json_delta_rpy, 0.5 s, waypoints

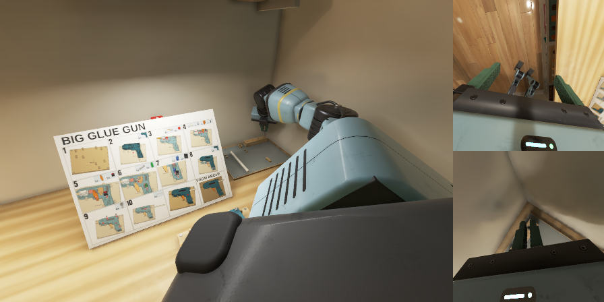R 267 -912 80, 1 -47 -88, -100 -1 0, 8. L 456 252 281, 0 0 -100, 41 -91 0, 110. Base. Head -70 34. Camera 163 -84 490, 28 -78 -55, -94 -34 0

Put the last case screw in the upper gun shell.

{"right": {"position": {"x": 23.7, "y": 29.1, "z": 65.4}, "rotation": {"roll": 0.2, "pitch": 0.3, "yaw": 26.1}, "grip": 0.05}, "left": {"position": {"x": 0.1, "y": -0.1, "z": 0.0}}, "base": {"forward": -0.2, "left": -0.2, "turn_left": 0.0}}
